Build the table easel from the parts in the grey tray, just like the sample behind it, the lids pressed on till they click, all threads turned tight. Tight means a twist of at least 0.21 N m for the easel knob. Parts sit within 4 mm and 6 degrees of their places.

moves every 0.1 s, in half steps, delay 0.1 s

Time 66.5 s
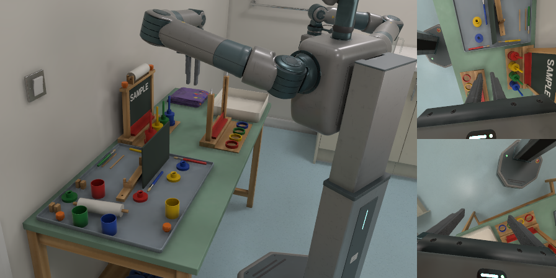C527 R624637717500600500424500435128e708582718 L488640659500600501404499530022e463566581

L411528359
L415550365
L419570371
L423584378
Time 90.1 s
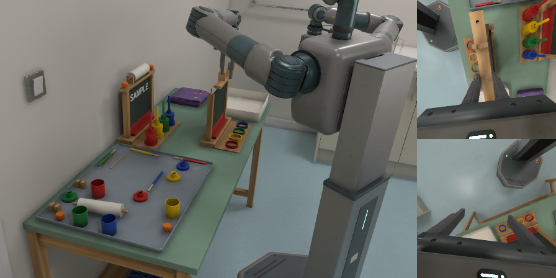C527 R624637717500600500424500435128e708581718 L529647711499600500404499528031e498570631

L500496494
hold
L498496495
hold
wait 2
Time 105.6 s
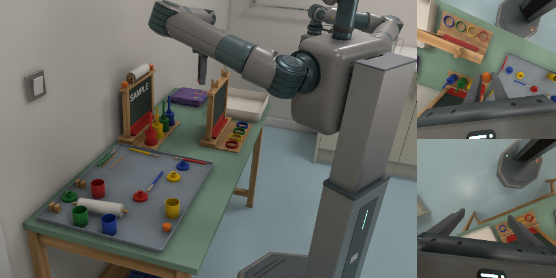C527 R624637717500600501424500435128e708582718 L501640671499600499526499403028e469560591

L527520531
L513534511e510514525
L502532501500498500500e503514514
L499522497
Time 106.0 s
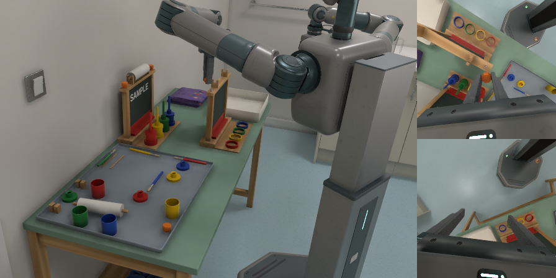C527 R624637717500600501424500435128e708581718 L506643678500600500535500406028e473561600

hold
L501504496
hold
L499500496
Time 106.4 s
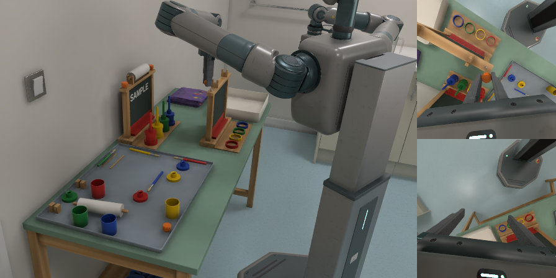C527 R624637717500600500424500435128e708581718 L506645678500600499536500407028e473562601

hold
L499498497
hold
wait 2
L498498495
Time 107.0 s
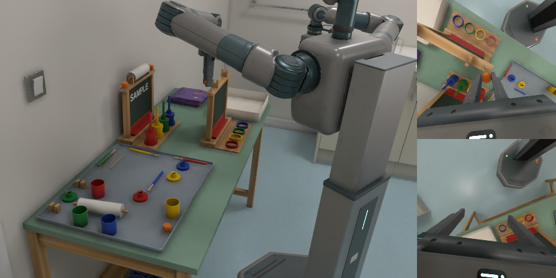C527 R624637717500600500424500435128e708581718 L506646678500600499536500407028e473562601

hold
L498500495
hold
L499500496
L499498496
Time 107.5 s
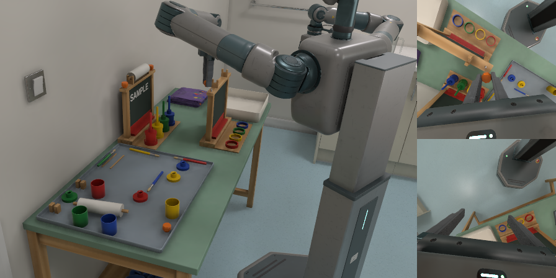C527 R624637717500600501424500435128e708581718 L506646677500600499536500407028e473562601

hold
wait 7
L510500502
L521500506
L530504506502502501500
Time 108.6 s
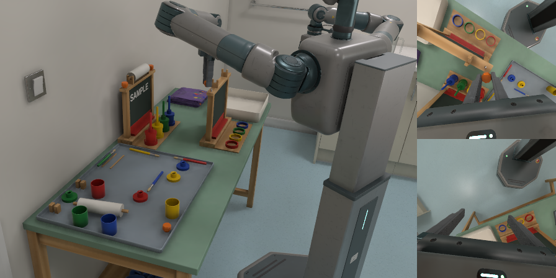C527 R624637717500600501424500435128e708581718 L507646677500600499536500407028e473562601

L530506506
L520510503
L510514502500500500500
L501516498
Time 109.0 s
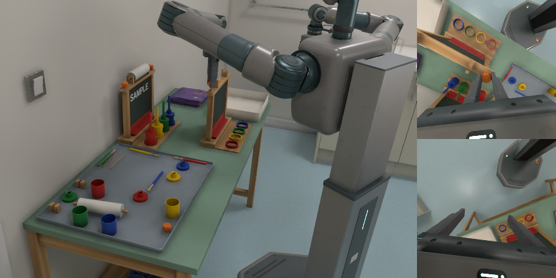C527 R624637717500600500424500435128e708581718 L511647679499600500535500406028e475562604

L499518497
L499516496
L501514496
L501508496
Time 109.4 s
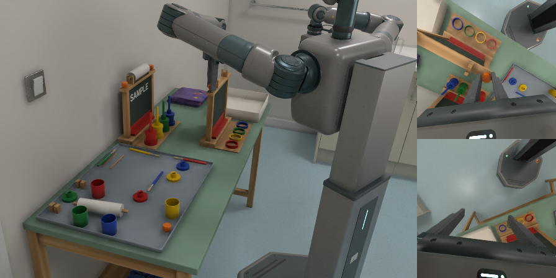C527 R624637717500600501424500435128e708581718 L511650679499600500535500406028e475564605

hold
hold
hold
L499502497500542500500
L499502497500586500500e497514501
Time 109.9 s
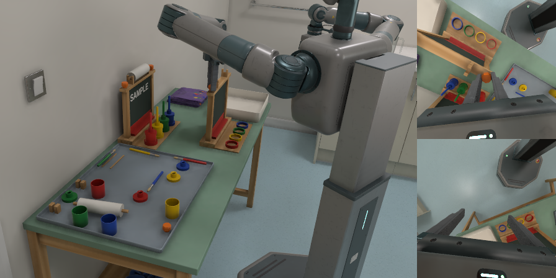C527 R624637717500600501424500435128e708581718 L511651679499600500535500406028e475565605

L499502497502620501500
L499502497502630501500
L499502497502632501500e494522500
L501502498500632500500
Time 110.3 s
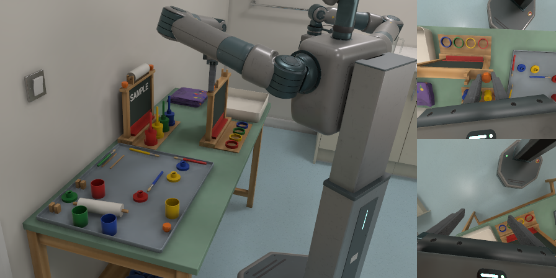C527 R624637717500600500424500435128e708582718 L511651679499600500480500402028e474567604

L501502498500634500500
L501502496500634500500e496522501
L501502496501634498500
L501504496500632500500
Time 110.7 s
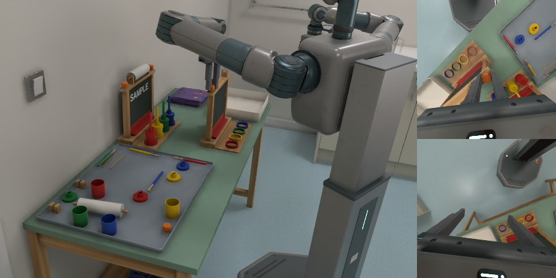C527 R624637717500600501424500435128e708581718 L511651679499600501417500444028e473570604

L501504496500632500500e497518501
L501504496501632498500
L501504496501634498500
L501504496501634498500e497518501
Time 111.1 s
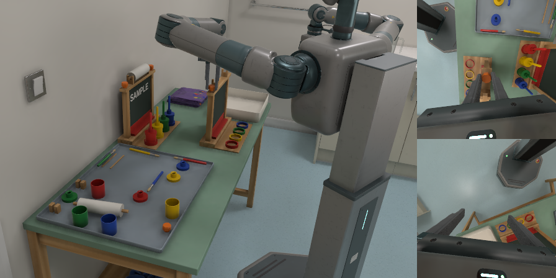C527 R624637717500600501424500435128e708582718 L511651679500600501402500517028e472572604

L501502496500634500500
L501502496500632500500
L501502496500632500500
L499502496500632500500e501516504
